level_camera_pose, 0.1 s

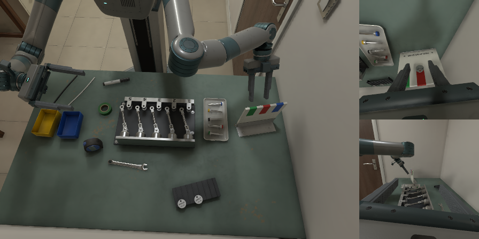R -362 631 432, 99 7 -12, -13 12 -98, 128. L 343 780 499, 12 83 -55, 98 -1 19, 56. Base. Camera 1711, 1 89 45, 100 -1 0
R410658358599507488487512402128 L586695375512583445598499519056 B500500500

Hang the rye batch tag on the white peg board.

L585686379511583445598499519056
